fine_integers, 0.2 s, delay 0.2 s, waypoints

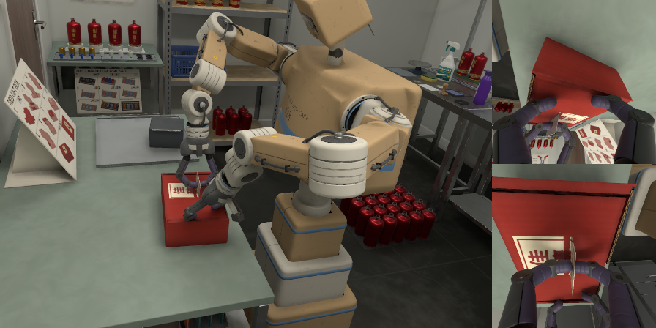R 382 34 83, -2 21 -98, -100 7 4, 0, tips 0 -10 130, 0 3 129. L 393 139 77, 24 -48 -84, 90 43 1, 48, tips 0 32 130, 0 -32 131. Base. Camera 594 970 685, -30 -83 -47, -95 29 10
38211,3368,8333,-20408,22047,2589,0,0,-993,12977,0,328,12854,39325,13882,7666,14027,22250,-3946,4777,0,3213,12996,0,-3224,13089,0,0,0

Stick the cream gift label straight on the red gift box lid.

37604,3373,6984,-20629,22389,3349,5761,0,-3918,13168,0,4080,12931,39161,13884,7218,14032,22358,-3987,4853,0,3235,13258,0,-3232,13060,11,-20,1
